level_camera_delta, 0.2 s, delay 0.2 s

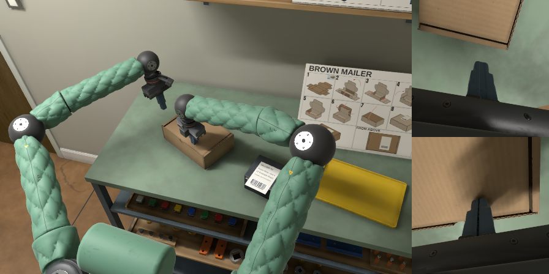R -123 1084 1008, 3 99 12, 70 7 -71, 0. L -252 1037 1171, 14 98 -14, -72 1 -69, 0. Base. Camera 2100, -5 73 69, 100 7 0

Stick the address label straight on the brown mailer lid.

R512470501499501501509 L488495453510497494500 B500500500
